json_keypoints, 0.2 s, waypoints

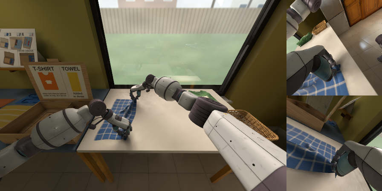R 949 82 47, 5 17 -98, 29 94 18, 0, tips 23 52 151, 30 69 154, 6 65 152. L 596 129 19, -1 0 -100, -5 100 0, 0, tips 21 -52 150, 30 -70 153, 6 -68 152. Base. Head 0 35. Camera 232 0 582, 82 0 -57, 0 -100 0
{"right": {"points": [942.4, 61.2, 165.0, 945.6, 72.4, 45.2, 951.4, 91.2, 48.7], "thumb": [22.6, 51.7, 151.0], "index": [30.0, 68.7, 153.7], "middle": [6.4, 65.2, 152.4]}, "left": {"points": [597.2, 128.6, 138.7, 595.8, 139.1, 18.8, 596.7, 119.1, 18.7], "thumb": [20.8, -52.2, 149.7], "index": [29.8, -70.1, 152.9], "middle": [6.1, -68.0, 152.1]}, "base": [0.0, 0.0, 0.000], "head": [0.000, 0.609]}

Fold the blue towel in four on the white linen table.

{"right": {"points": [942.3, 61.1, 163.9, 945.4, 72.4, 44.1, 951.2, 91.2, 47.6], "thumb": [24.7, 69.7, 143.6], "index": [29.2, 53.8, 147.5], "middle": [6.6, 61.3, 150.3]}, "left": {"points": [597.2, 127.3, 142.7, 595.8, 139.1, 22.9, 596.7, 119.1, 22.6], "thumb": [23.8, -68.1, 143.9], "index": [29.0, -55.6, 148.3], "middle": [6.0, -63.8, 151.0]}, "base": [0.2, 0.1, 0.000], "head": [-0.009, 0.609]}
